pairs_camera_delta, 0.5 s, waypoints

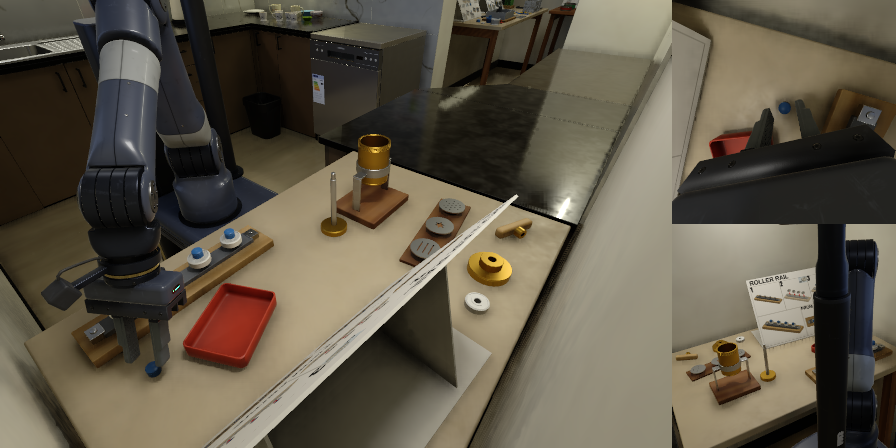R -263 180 496, -3 95 32, -99 -6 10, 34. Base. Camera 482, -1 -79 -61

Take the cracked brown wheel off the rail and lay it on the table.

position x=-19 y=-99 z=+47 rotation rx=-5.5 ry=-0.5 rz=+0.7 grip=+22 | base forward=+0 left=+0 turn_left=+0.0
